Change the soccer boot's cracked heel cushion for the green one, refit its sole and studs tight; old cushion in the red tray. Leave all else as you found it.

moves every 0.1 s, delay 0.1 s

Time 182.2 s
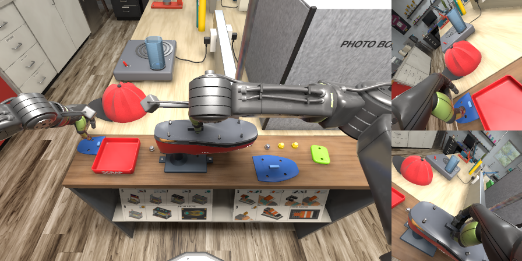C550 R501597332500600503499497600009t515538625i524561626m506562625r490540566l478539560e578559308 L412620350497600502506502400019t515477624i515429626m506457574r490460566l479461560e372556262 E500550

Rt501509496i499492497m500495498r500500498l501501498
Rt502515493i498489496m499492497r500500497
R501498499t502516493m499492497l501500497
R501496499t502516493r500500497l500500497
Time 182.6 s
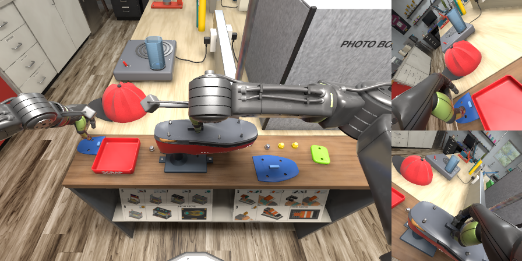C550 R501597332500600503499497600006t515539624i524560625m506560624r490540564l479540558e578559308 L412620350497600502506502400019t515477624i515429626m506457574r490460566l479461560e372556262 E500550

R501494499t502516494i499490497r500500497
R501494499l500500498
R501493499r499500497l500501498
R501492499
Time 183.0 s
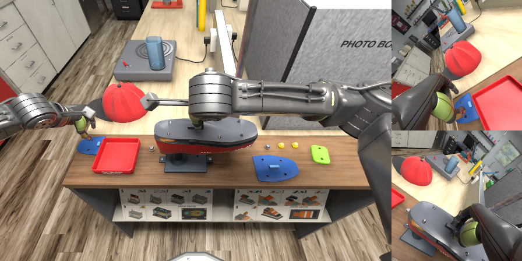C550 R501595332500600503499497600005t515539624i524559625m506559624r491540561l479540555e578558308 L412620350497600502506502400019t515477624i515429626m506457574r490460566l479461560e372556262 E500550

R501490499i498491497r500501497l500501498
R501490499
R501489499r500501498l500501498
R501490499
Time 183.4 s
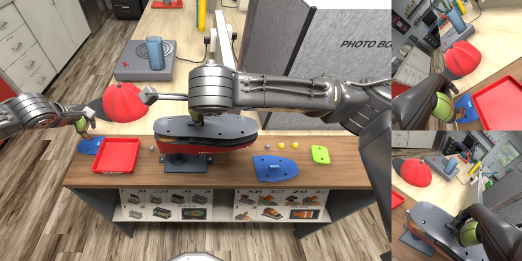C550 R501592332500600503499497600005t515539624i524559625m506559625r490541557l478541553e578556308 L412620350497600502506502400019t515477624i515429626m506457574r490460566l479461560e372556262 E500550

R501493498
Rr500502499l500500499e499496500
Le500501500
hold
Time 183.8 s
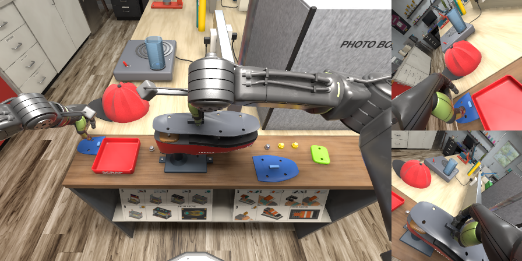C550 R501590332500600503499497600005t515539624i524559625m506559625r490542556l478542551e578555308 L412621350497600502506502400019t515477624i515429626m506457574r490460566l479461560e372556262 E500550

hold
hold
hold
hold
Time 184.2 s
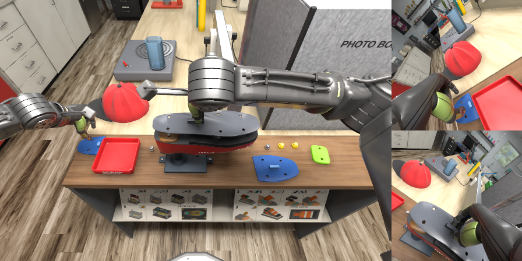C550 R501589332500600503499497600005t515539624i524559625m506559625r490543556l478542551e578555308 L412620350497600502506502400019t515477624i515429626m506457574r490460566l479461560e372556262 E500550

R513497499501498500500e513496496 L504486499500502500500t500511500i500489500
R528495498501495500500e531496489 L509473497500507500500t500517500i500483500
R545495496500490500500e551501478 L526465493500521500500
R557497494500487500500e565502465 L543463489501534499500
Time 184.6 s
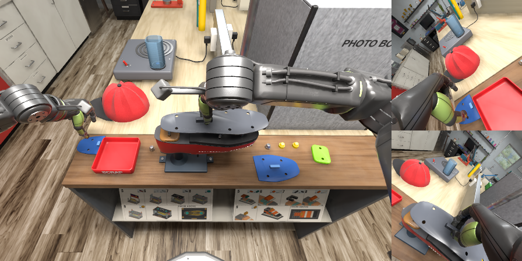C550 R509588332500600504493496600005t515539624i524559625m506559625r490543556l478542551e585554306 L415613349497600502498502400038t515489625i515416626m506457574r490460566l479461560e372555261 E500550

R564500494500486500500e569503453 L554467486500543499500
R564499495501486500500e565501444 L557468486500547498500
R563501495501486499500e557501438 L557470486500548498500
R562499495501486500500e549497432 L556470487500548498500
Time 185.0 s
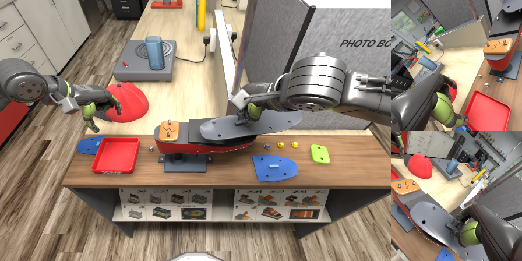C550 R535588330499600505473495596005t515539624i524559625m506559625r490543556l478542551e612555287 L437598344500600503438502422045t515494624i515412626m506457574r490460566l479461560e373551265 E500550

R563500495500486500500 L558473487499546498500
R563501496500487500500 L560476487499542498500
R562510496501490499500 L560486485499535499500
R559519495501493499500 L557494486500526499500
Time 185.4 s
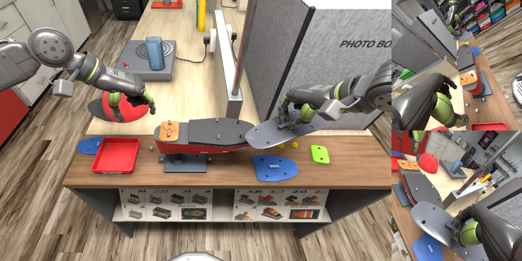C550 R562590329498600505454494589005t515539624i524559625m506559625r490543556l478542551e630553258 L463588338503600501403503476045t515494624i515412626m506457574r490460566l479461560e382550281 E500550

R555527495 L543501489500516499500e527500526
R552531496 L527503492500509499500
R551533495 L512502496500505499500
R551533495
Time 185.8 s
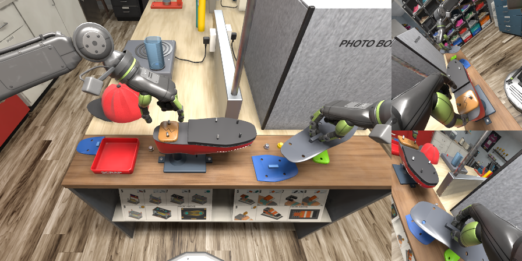C550 R585602327498600505450494587005t515539624i524559625m506559625r490543556l478542551e633551239 L480589334504600500400504499045t515494624i515412626m506457574r490460566l479461560e393550293 E500550

R551533495 L499499499500500500500
R551533496
R551533496
R551533495
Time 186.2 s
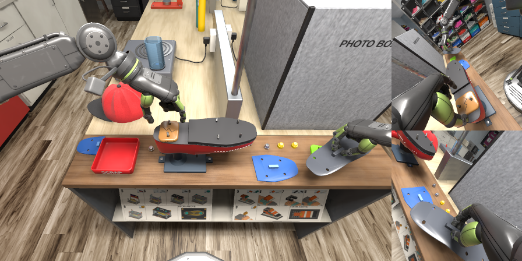C550 R608617326498600505451494587005t515539624i524559625m506559625r490543556l478542551e634549232 L480589334504600500400504499045t515494624i515412626m506457574r490460566l479461560e394550293 E500550

R549533495
R544532496
R529528497
R514522498
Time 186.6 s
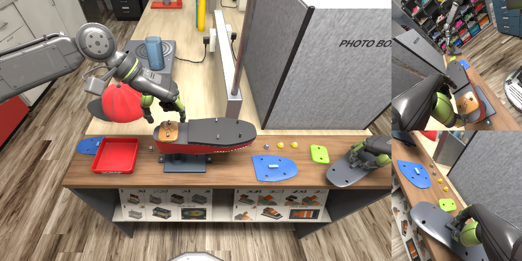C550 R629632324498600505451494587005t515539624i524559625m506559625r490543556l478542551e634551235 L480589334504600500400504499045t515494624i515412626m506457574r490460566l479461560e394550293 E500550

R504516499
R500511499
R499505499
Rt501515494
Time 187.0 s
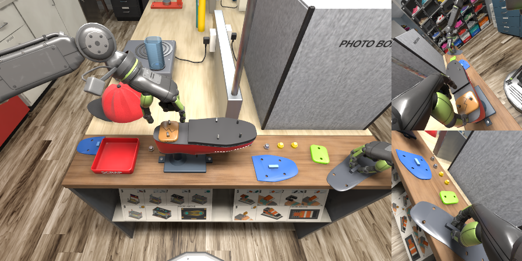C550 R631638325498600506451494587005t515540624i524559625m506560625r490543556l478542551e634554239 L480589334504600500400504499045t515494624i515412626m506457574r490460566l479461560e394550294 E500550

L501500500
hold
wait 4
L499499501
hold
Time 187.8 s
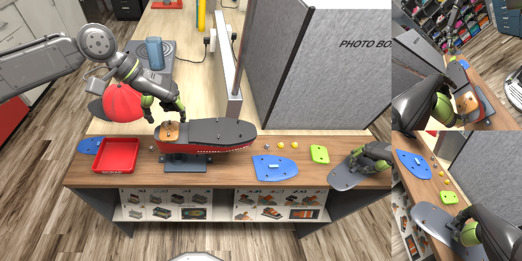C550 R631638325498600506451494587005t515540623i524559625m506560625r490543556l478542551e634554239 L480589335504600500400504499045t515494624i515412626m506457574r490460566l479461560e395550294 E500550

L500500500
hold
hold
R499502499t500511496i499493497m500494497 L500508499
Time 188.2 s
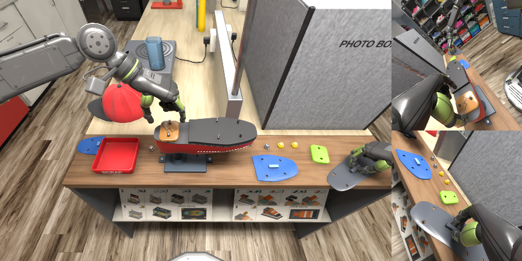C550 R631638325498600506451494587005t515540623i524559625m506560625r490543556l478542551e634554239 L480589335504600500400504499045t515494624i515412626m506457574r490460566l479461560e395550294 E500550

R499500499t500504499i500497499m500498499 L501516499500501500500
R499499499t500499500i500501500m500501500 L501520499
R498498499t500497500i500503500m500503500 L500519499
R498497498t500495500i500505500m500505500 L499515498
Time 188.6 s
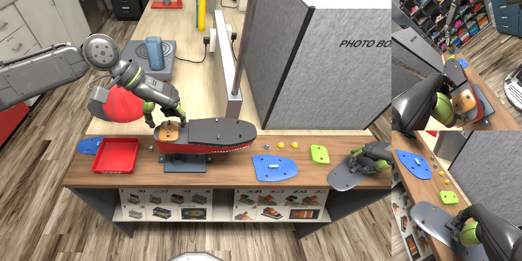C550 R631637325498600505451494587007t515539624i524560625m506561625r490543556l478542551e634554239 L480595335504600500400504500045t515494624i515412626m506457574r490460566l479461560e394553293 E500550

R498495499t500479500i500517500m500517500r500498504l501499504 L499509498
R497486500500498500500t500468500i500526500m500527500l500499503 L499504499
R494477502500495500500t500473500m500521500r500498507l501498506 L498501499
R487472507500487500500t500485500m500511500r500500504l500499503
